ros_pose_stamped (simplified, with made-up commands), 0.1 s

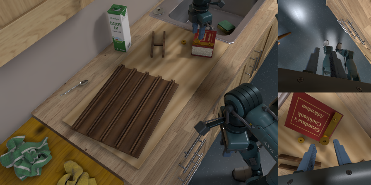R 386 -349 132, 1 0 -100, -40 92 0, 40. L 400 250 205, 1 0 -100, -1 -100 0, 24. Base. Camera 580 609 878, 7 -65 -76, -100 0 -8
right_pose: {position: {x: 0.3863, y: -0.3492, z: 0.1319}, orientation: {x: -0.203, y: 0.979, z: -0.002, w: 0.002}}
right_gripper: {position: 0.0397}
left_pose: {position: {x: 0.3998, y: 0.2503, z: 0.2050}, orientation: {x: 1.000, y: -0.003, z: 0.005, w: 0.001}}
left_gripper: {position: 0.0244}
base: {forward: 0.0000, left: 0.0000, turn_left: 0.000}

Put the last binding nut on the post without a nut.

right_pose: {position: {x: 0.3865, y: -0.3492, z: 0.1320}, orientation: {x: -0.413, y: 0.911, z: -0.001, w: 0.003}}
left_pose: {position: {x: 0.4000, y: 0.2505, z: 0.2048}, orientation: {x: 1.000, y: -0.003, z: 0.005, w: 0.001}}
